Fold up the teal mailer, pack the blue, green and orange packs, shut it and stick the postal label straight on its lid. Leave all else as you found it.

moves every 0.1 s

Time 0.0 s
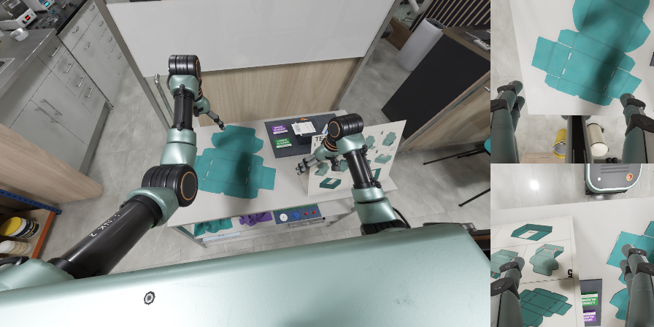C558 R576656342500600500401500486126t500425646i512574647m488574647e593622267 L463629368500600500599500514126t500575645i512426647m488426647e461596293 E492558

R499499499 L499499498
B500505500
B501516502
B502531503
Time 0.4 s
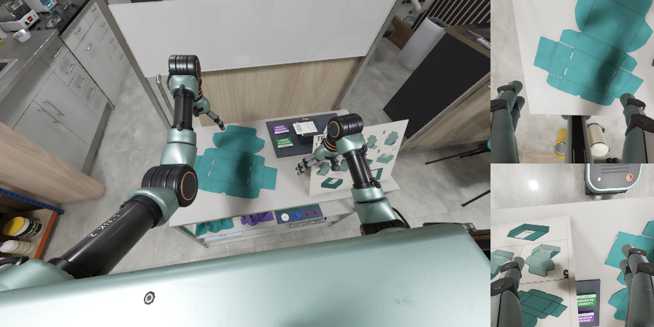C558 R575656342499600500401499486126t500425646i512574647m488574647e591622267 L462629368499600500599501514126t500575645i512426647m488426647e459596293 E492558

B503545505
B504554506
B505559507
L499499499 B504556506
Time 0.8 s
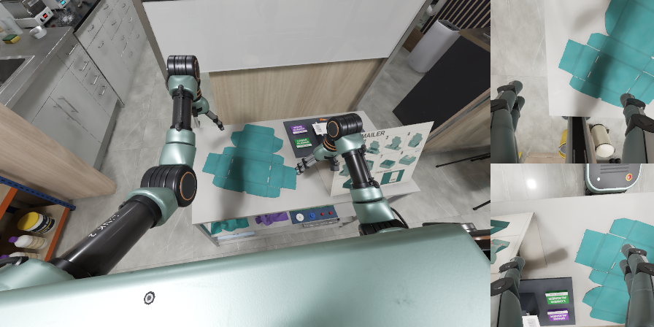C558 R576655342500600500401500486126t500425646i512574647m488574647e597622268 L462629368500600500599500515126t500575645i512426647m488426647e465596293 E492558

B503548505
B502539504
B502523502
hold
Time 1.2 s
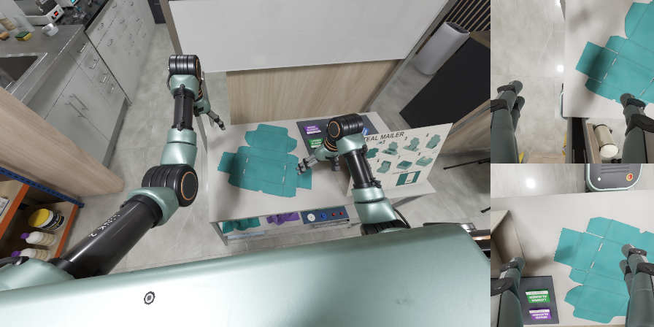C558 R577655342501600500401501486126t500425646i512574647m488574647e596622268 L464629369500600500599500514126t500575645i512426647m488426647e464596293 E492558

hold
hold
hold
hold
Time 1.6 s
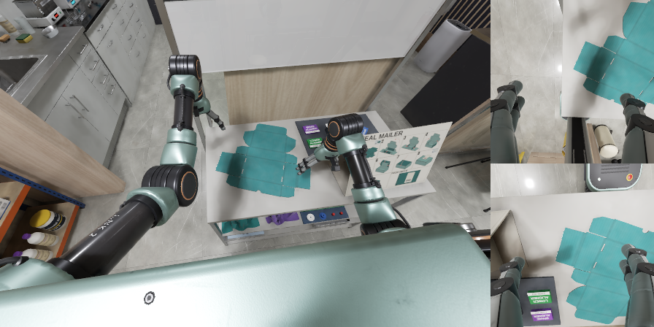C558 R576656342500600500401500486126t500425646i512574647m488574647e592622267 L462629368499600500599501514126t500575645i512426647m488426647e460596293 E492558

hold
R497499498 L497500498
R500506499e499507501 L500506499e500505501
R502515499e499515502 L502514499e500514501
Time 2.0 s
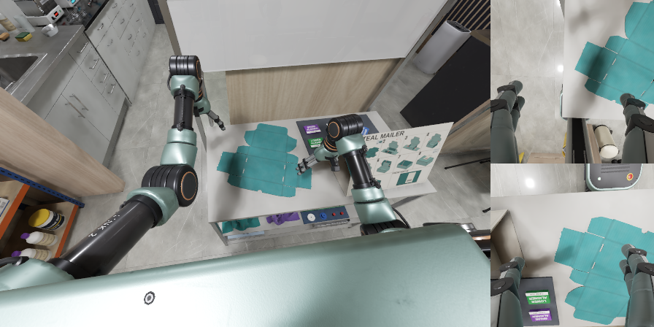C558 R576656342500600500401500486126t500425646i512574647m488574647e593621268 L463629369500600500599500514126t500575645i512426647m488426647e461595293 E492558

R501520499e498521502 L501520499e499520501
R500520499e499521502 L500520499e499520501
R499516499e499519502 L498517498e499518501
R499508498e499511502 L498508498e499510501
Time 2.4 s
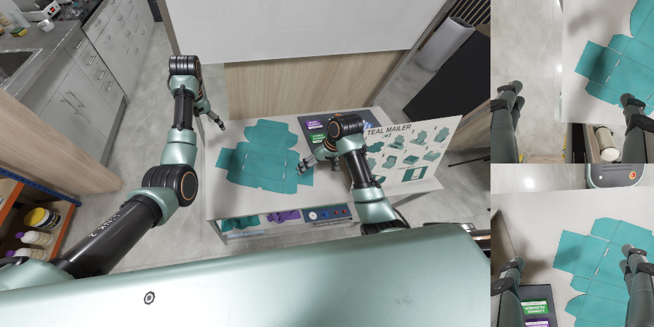C558 R576656342500600500401500486126t500425646i512574647m488574647e593622267 L463629368500600500599500514126t500575645i512426647m488426647e461596293 E492558

hold
hold
R499499499
hold
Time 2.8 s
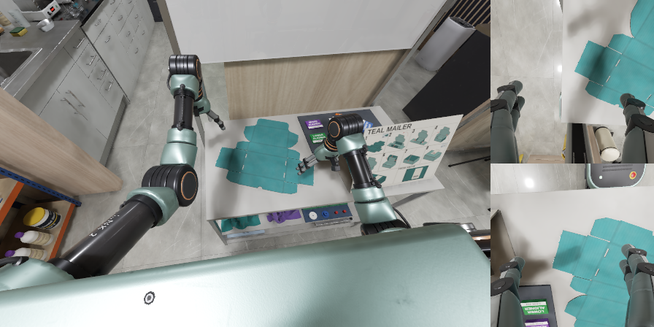C558 R576656342500600500401500486126t500425646i512574647m488574647e593622268 L463629369500600500599500514126t500575645i512426647m488426647e461596293 E492558

hold
E501503
E503508
E504511
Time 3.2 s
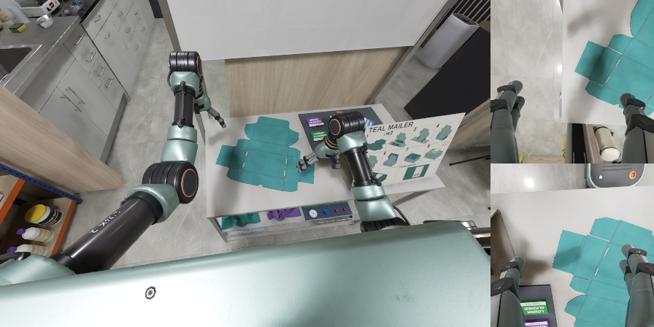C559 R577655341500600500401500486126t500425646i512574647m488574647e593621267 L464629369500600500599500514126t500575645i512426647m488426647e461595293 E493559

hold
hold
hold
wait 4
L499500498
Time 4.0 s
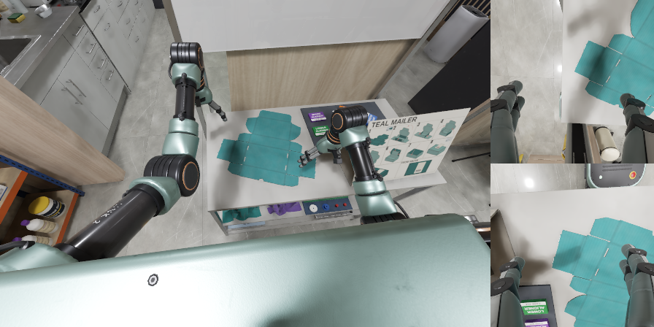C560 R578655341500600500401500487126t500425646i512574647m488574647e594621267 L465628370500600500599500513126t500575645i512426647m488426647e462595294 E493560

L498503498500501499500
L497508497501504497500
L495514496502507494500
L494521495503509492500
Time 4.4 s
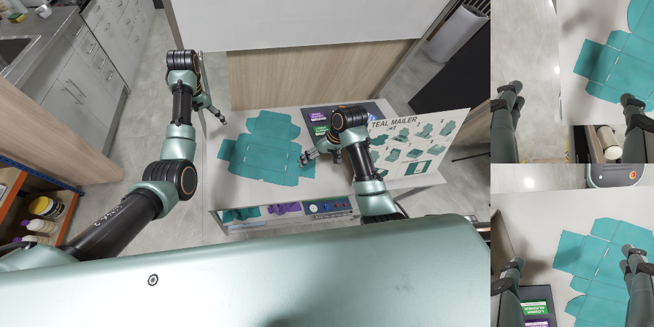C560 R578655341500600500401500487126t500425646i512574647m488574647e593621267 L464633369506600501600494506126t500575645i512426647m488426647e460598292 E493560

L492525493505511490500
L491529490506513489500
L490531487508515488500
L489531483510517487500
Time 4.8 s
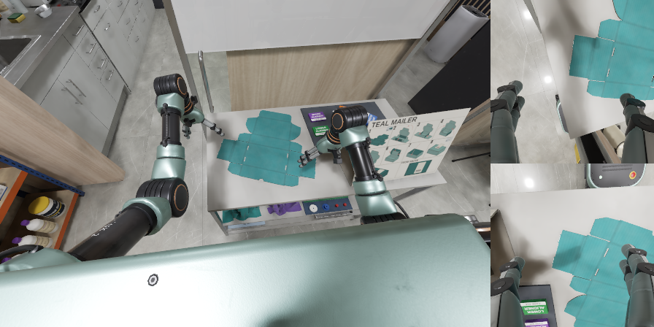C560 R578655341500600500401500487126t500425646i512574647m488574647e594621267 L461646365523597508596479484126t500575645i512426647m488426647e453608285 E493560

L489530479512518487500
L490527476514518488500
L491523473516519489500
L492518469518519489500
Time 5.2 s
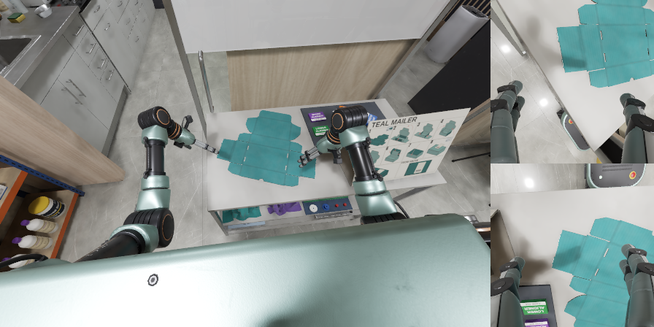C560 R578655341500600500401500487126t500425646i512574647m488574647e594621267 L458656356540590518585470456126t500575645i512426647m488426647e443621269 E493560

L494513467518519489500
L496508464518518490500
L499502464518517492500
L501497464518516492500
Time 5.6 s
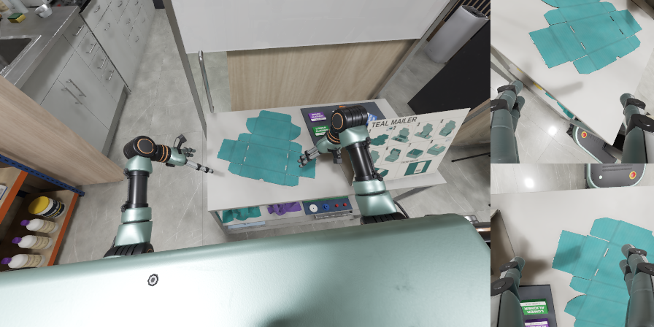C560 R578655341500600500401500487126t500425646i512574647m488574647e594621267 L457660342558577527566476428126t500575645i512426647m488426647e433627248 E493560

L503494464517515492500
L505492467515513493500
L506490470513511494500
L506490473512509494500
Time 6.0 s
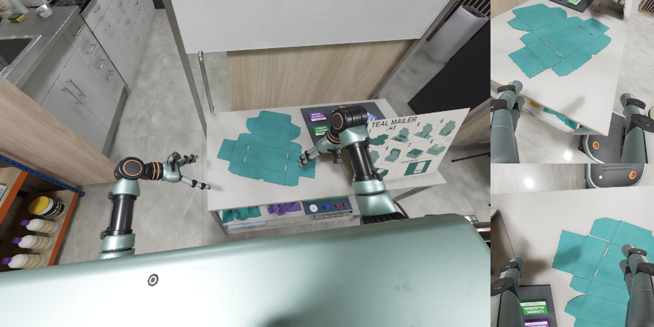C560 R578655342500600500401500487126t500425646i512574647m488574647e594621268 L459656327572562531546491412126t500575645i512426647m488426647e425628231 E493560

L505491478509507495500
L504492483507506496500
L503494489504504498500
L501497494502502499500
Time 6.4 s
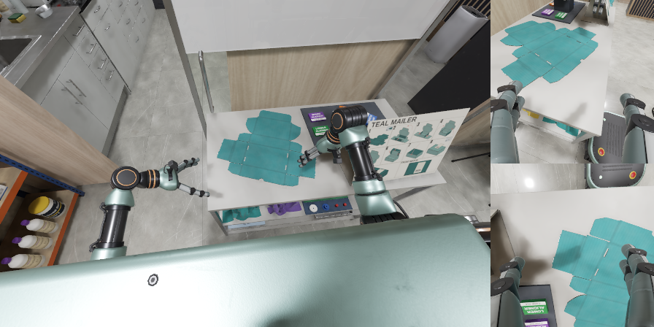C560 R578655342500600500401500487126t500425646i512574647m488574647e594621268 L461653321576556531540497408126t500575645i512426647m488426647e421627224 E493560

hold
hold
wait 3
L501499499
hold
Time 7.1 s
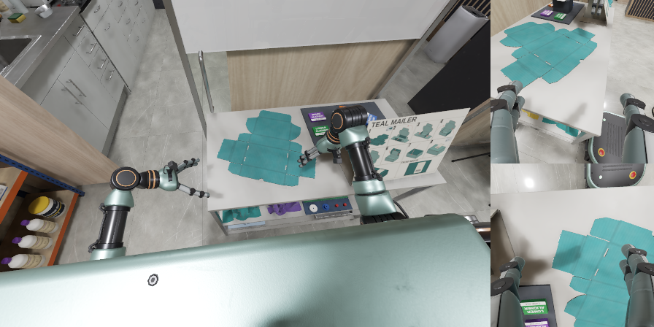C560 R578655342500600500401500487126t500425646i512574647m488574647e594621268 L461653321577556531539497408126t500575645i512426647m488426647e420626223 E493560

hold
L500499498
hold
R500499499500501500500t500504500i500496500m500496500 L501500501500499500500t500496500i500504500m500504500
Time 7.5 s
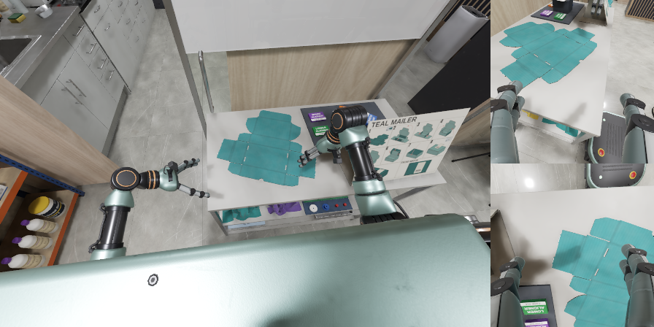C560 R578655342500600500401500487126t500425646i512574647m488574647e594621268 L461653321577556531539497408126t500575645i512426647m488426647e420626223 E493560

R500501502498507503500t500512500i500488500m500488500 L510507513500495500500t500488500i500512500m500512500
R501502506497513507500 L520515527500490500500t500488500i500512500m500512500
R502504508496516509500t500510499i500490499m500490499 L525519534500487500500t500490500i500511500m500511500
R502504508495517509500t500507499i500489499m500489499 L526519534500487500500t500493500i500511500m500511500
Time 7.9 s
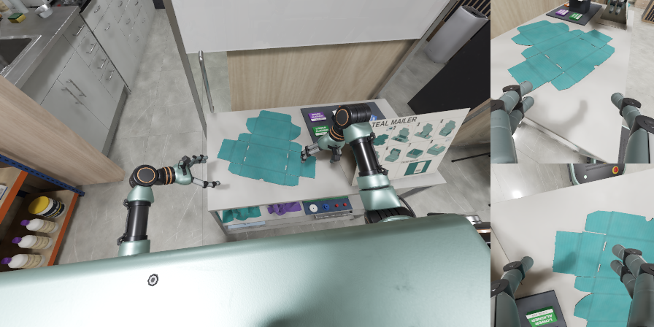C560 R578656344491600496400492503107t500437646i512561647m488561647e596619270 L468659331573556540550497414106t500562646i512439647m488439647e434630228 E493560

R501503507496517508500t500506500i500489500m500489500 L524519532500488500500t500494500i500511500m500511500
R499502507496516508500t500506500i500488500m500488500 L523519532500487500500t500495500i500511500m500511500
R499502507496516508500t500506500i500487500m500487500 L522520530500487500500t500494500i500511500m500511500
R500503507496517508500t500507500i500488500m500488500 L522522528500488501500t500493500i500511500m500511500
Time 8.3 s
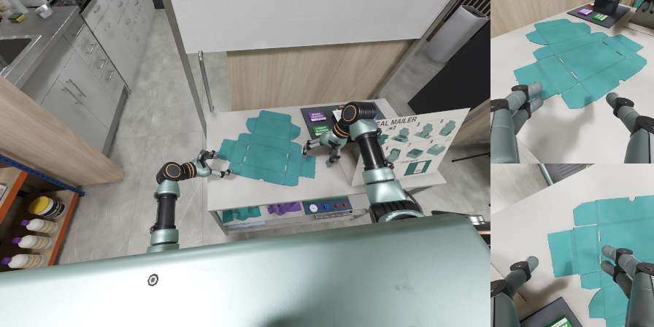C560 R577658347478597493406481529085t500445645i512547647m488547647e599616274 L479668345564556553565496424086t500556646i512452647m488452647e451630236 E493560

R501503506496516508500t500508500i500488500m500488500 L520528521501493501500t500492500i500511500m500511500
R500502507496516508500t500509500i500488500m500488500 L517533514t500491500i500512500m500512500
R499503507496517508500t500509500i500488500m500488500 L509522507t500491500i500512500m500512500
R499503506496516508500t500509500i500495500m500495500 L502507501t500491500i500506500m500506500
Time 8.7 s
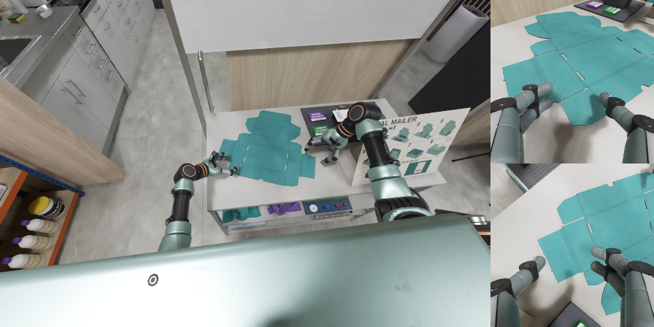C560 R577660351465593494419473552061t500455645i512533647m488533647e601614275 L485679353561556557570497428063t500545646i512466647m488466647e456629242 E493560

R500502506497516508500t500509500i500495500m500495500 Lt500491500i500506500m500506500
R500502506497517508500t500512500 Lt500489500
R500503506496517508500t500501500i500499500m500499500 Lt500492500i500501500m500501500
R500504506496517508500t500506499i500493499m500493499 L499499499t500494499i500507499m500507499
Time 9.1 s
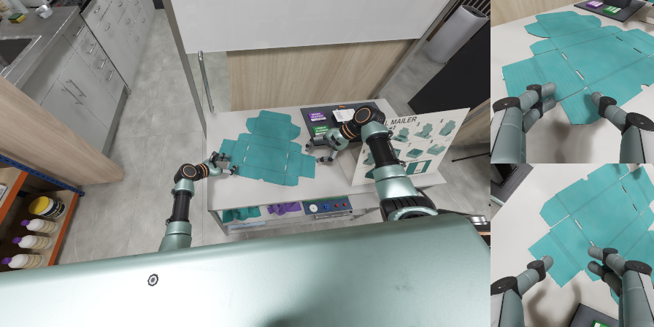C560 R577661355451587499441468574047t500465646i512529647m488529647e603613275 L486680353561556557570497428045t500533646i512471647m488471647e456629242 E493560

R500503507496516508500t500504500i500499500m500499500 Lt500496500i500501500m500501500
R499503506496516508500 Lt500494499i500504499m500504499
R499503506496517508500t500502500i500501500m500501500 Lt500498500i500498500m500498500
R499504505496517508500t500502500i500501500m500501500
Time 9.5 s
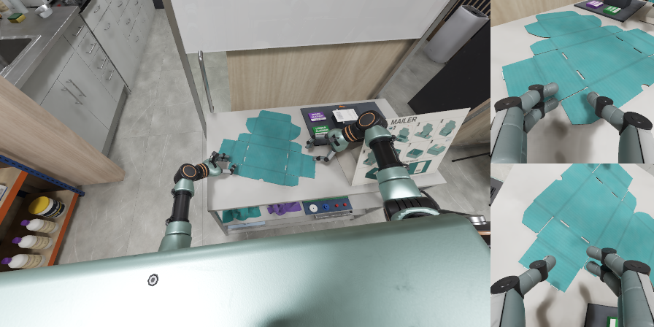C560 R577663357443582506462467586041t500469645i512527646m488527646e605612274 L485680352561556557570497428038t500529645i512474646m488474646e456629242 E493560

R500503506496517509500i500501500m500501500 Li500498500m500498500
R500503506496516508500
R499503506496516508500
R498503506496517508500
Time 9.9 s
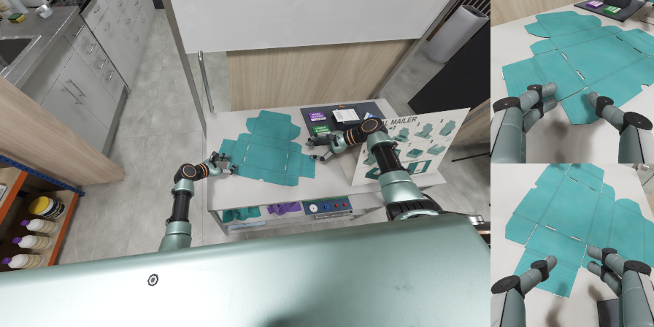C560 R577665361435574517492471595040t500471645i512528646m488528646e606612273 L485680352561556557570497428040t500529646i512472646m488472646e456629242 E493560

R499503506496517508500
R499503506496517508500
R499503506496517508500
R499503506496516508500
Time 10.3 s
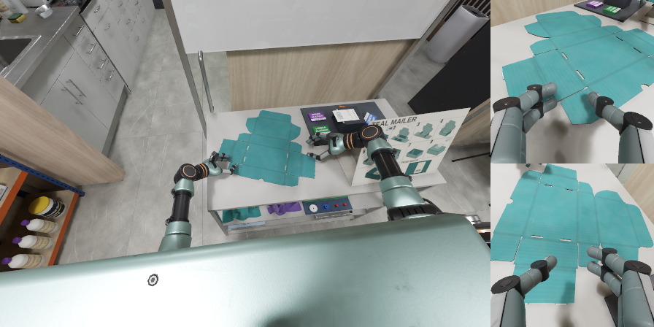C560 R577666364433569528516477596040t500471645i512528646m488528646e607613270 L485680353561556557570497428040t500529646i512472646m488472646e456629242 E493560

R499503506496516508500
R498503506496517508500
R498503505497517508500
R498503505497517508500
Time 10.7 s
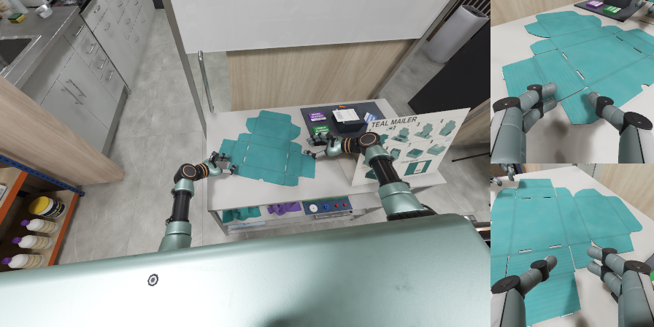C560 R576668368433562542544488589040t500471645i512528646m488528646e606614267 L485680353561556557570497428040t500529646i512472646m488472646e456629242 E493560

R499504504496516508500
R498503503496516508500
R498504502496517508500
R496506502496515508500
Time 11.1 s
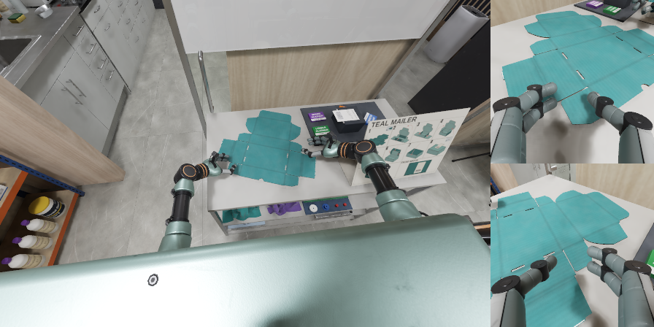C560 R576671370438557554565500576040t500471645i512528646m488528646e606616262 L485680353561556557570497428040t500529646i512472646m488472646e456629242 E493560

R491519500498510505500
R488530498
R490522498
R496507499
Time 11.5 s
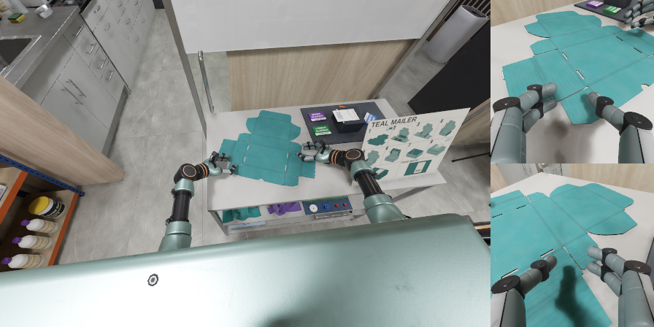C560 R572680370439556557570503571040t500471645i512528646m488528646e599620262 L486680353561556557570497428040t500529646i512472646m488472646e456629242 E493560

hold
hold
hold
hold
R499498499
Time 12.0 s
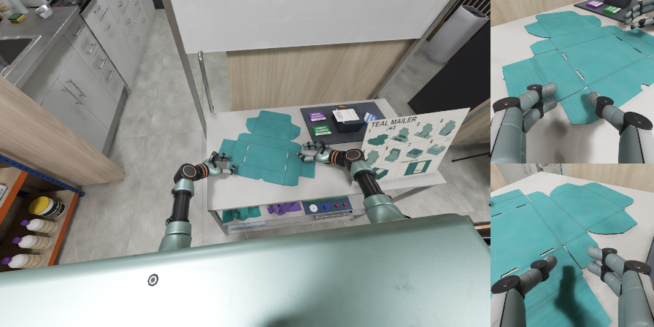C560 R572680370440556557570503572040t500471645i512528646m488528646e599620262 L485680353561556557570497428040t500529646i512472646m488472646e456629242 E493560

R499497498
hold
hold
hold
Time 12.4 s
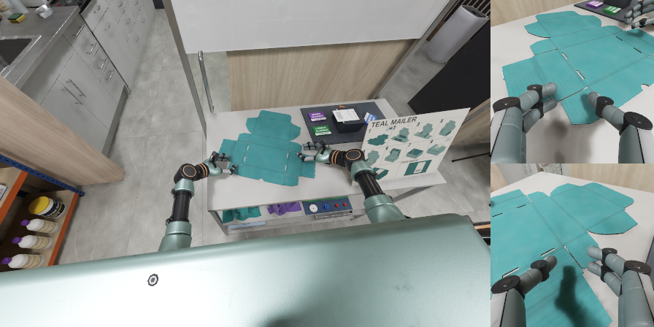C560 R572680370440556557570503572040t500471645i512528646m488528646e600619262 L485680353561556557570497428040t500529646i512472646m488472646e456629242 E493560

R499503499500501500500 L501504500
R499508498500502500500 L503508500
R498509497500503500500 L504508500
R498507497 L503507500
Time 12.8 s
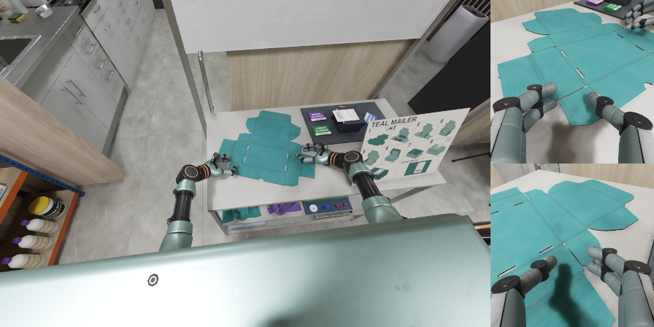C560 R572683369441556558572503570040t500471645i512528646m488528646e598620261 L487682353561556557570497428040t500529646i512472646m488472646e457629243 E493560

R497504498500501500500 L502505500
R497502498 L501502500
R496501497
R496500496
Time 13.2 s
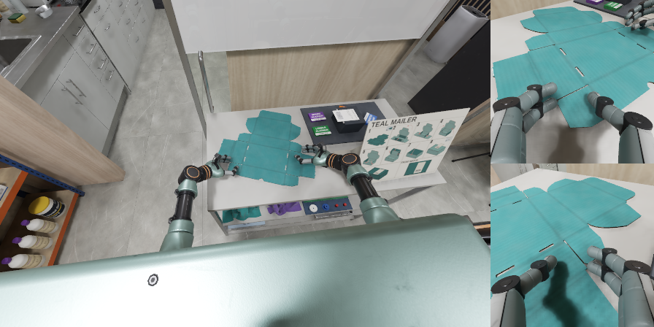C560 R571684369442556559572503569040t500471645i512528646m488528646e597621261 L488684353561556557570497428040t500529646i512472646m488472646e457628244 E493560

hold
R498500498
hold
hold
R496500494500496500500 L499500494
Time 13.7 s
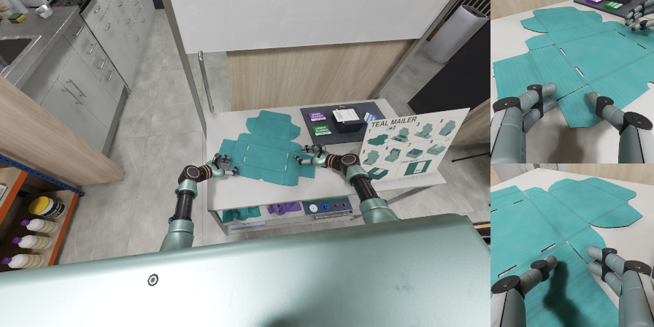C560 R571684368441556559572502570041t500471645i512528646m488529646e597621261 L488684353561556557570497428040t500529646i512472646m488472646e457628244 E493560

R494500490500491500500m500498500 L497500486
R491500485499489500500 L492500476500501500500
R488500481499489500500 L489500468
R486500478499487500500 L487500464499502499500
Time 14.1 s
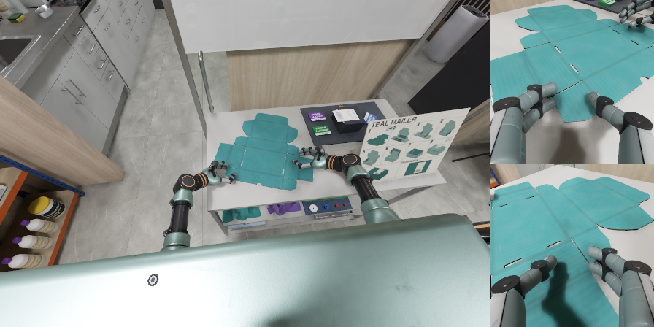C560 R567684362433556549560502580041t500471645i512528646m488530647e598621260 L484684342561556556569497428040t500529646i512472646m488471646e456630235 E493560

R486500478500484500500m500497500 L487500464500502499500m500501500
R487501478500483500500m500496500 L487500465500502500500
R487501479499484501500 L489500465500502500500
R486501480499486501500 L489500465m500502500
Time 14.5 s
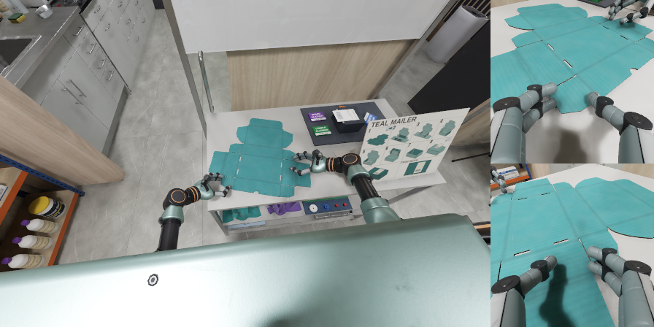C560 R561684353423556533540502591041t500471645i512528646m488529647e598621261 L479684327563556554567497426040t500529646i512472646m488471646e452630222 E493560

R485501480499487500500m500496500 L488500465500502499500
R485501479499486500500 L488500465
R485501479499486500500m500496500 L488500466500502500500
R484501480499490500500m500496500 L489500466
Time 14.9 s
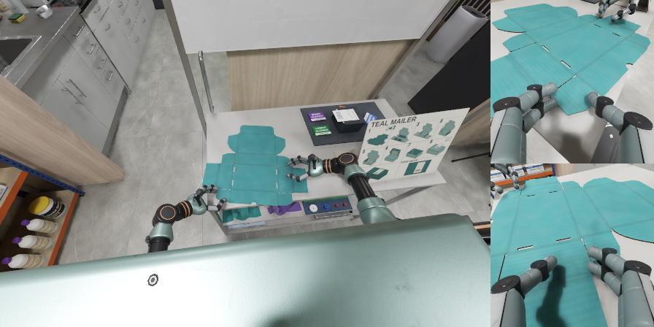C560 R556684346419556519525502597040t500471645i512528646m488528647e596621262 L475684315564556553565497424040t500529646i512472646m488473646e447627209 E493560

R483501479499494500500 L489500465500502500500
R482501478 L489500464
R482501478499498500500 L489500465500502499500
R481501479499497500500m500497499 L489500465
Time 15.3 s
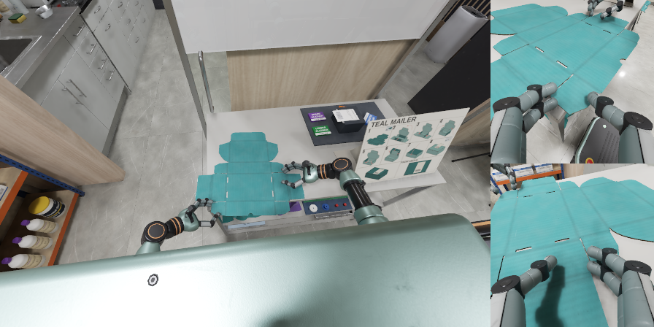C560 R548684337418556514519502598040t500471645i512528646m488527647e595623255 L470684298565556551563497423040t500529646i512472646m488473646e440623196 E493560

R482501480 L490500468500501500500
R486501484499498500500 L492500474500501500500m500500501
R490501488 L495499481
R494501493m500499500 L497499490
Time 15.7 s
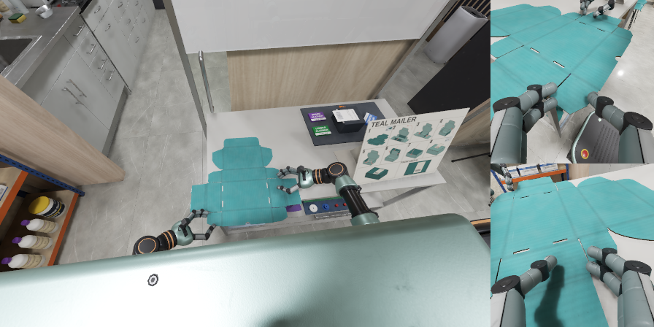C560 R543684332418556512516502599039t500471645i512528646m488526646e593625250 L467684288566556551562497422040t500529646i512472646m488472647e434617187 E493560

hold
Lm500500499
Rm500500501 L500500500
hold
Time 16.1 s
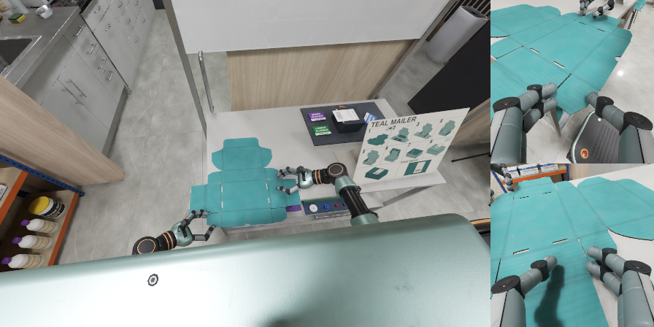C560 R543684331418556512516502599039t500471645i512528646m488526646e593625249 L467684287566556551562497422040t500529646i512472646m488472647e434617187 E493560

L500500499500501500500
R497494496499501501500t500505500i500495500m500501500 L499492502t500495500i500505500m500505500
R494482490500502501500 L496478507500501499500m500505500
R488478480501506502500t500505500 L493476518501503499500t500495500m500505500
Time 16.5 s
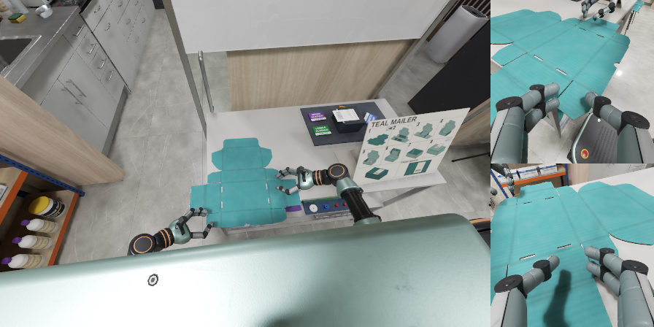C560 R541679328418556514519502598034t500475645i512524646m488527646e594624245 L466679289567555549561497421032t500525646i512476646m488476646e431616186 E493560

R481488467502510503500t500505500i500495500 L492486533502505498500t500495500i500505500m500505500
R476497458503513504500t500505500i500496500 L491495543503506498500t500495500i500504500m500505500
R475500457503514505500t500505500i500495500 L490499546503506498500t500495500i500504500m500505500
R475501458503513505500t500505500i500495500 L490500546503506497500t500495500i500505500m500505500
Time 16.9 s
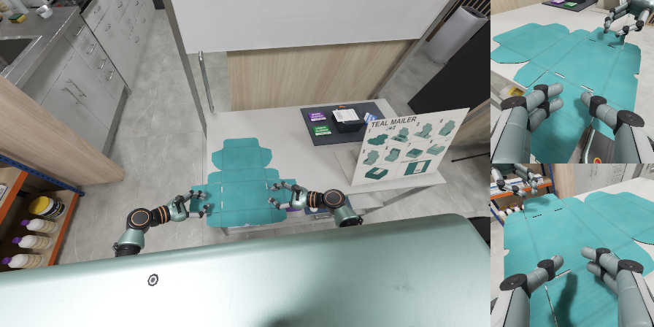C560 R531678312419550532537500593026t500480645i512519646m488527646e593621223 L462677308573551545554498416022t500519646i512480646m488481646e427623203 E493560

R475501457503513504500t500505500i500495500 L491500547504506498500t500495500m500505500
R475501457503513504500t500505500i500495500 L491499546504506498500t500495500i500504500m500505500
R475501457502513505500t500505500i500495500 L491499546503506498500t500495500i500505500m500505500
R477505461502512504500t500505500i500495500 L491499545503506498500t500495500m500505500
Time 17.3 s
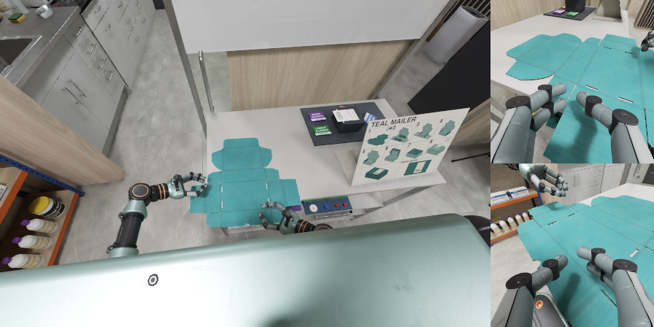C560 R521678294425544549555500584017t500486645i512513646m488527646e578614200 L458677328579546541545501411010t500513646i512485646m488487647e426628226 E493560

R480512466502511503500t500501500i500499500m500498500 L491499547503506498500t500497500i500505500
R486516477502507503500t500509496i500494497m500491498 L491500546503505498500i500501500m500501500
R494517490t500501500i500498500m500495500 L491500546503505499500t500494498i500504499m500504499
R500516498m500496501 L495504540502505499500t500499500i500502500m500501500
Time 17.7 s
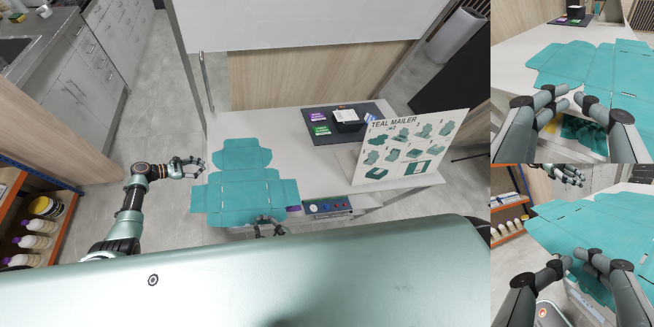C560 R516685286428540557562499579007t500491644i512509646m488521646e566610192 L454677348584541536538504408002t500509645i512489646m488490646e425625252 E493560

R502513500m500498501 L501510530t500501500
R501512499m500497501 L504515522501501500500
R500509499m500495500 L508514515
R500505499m500495500 L517507508
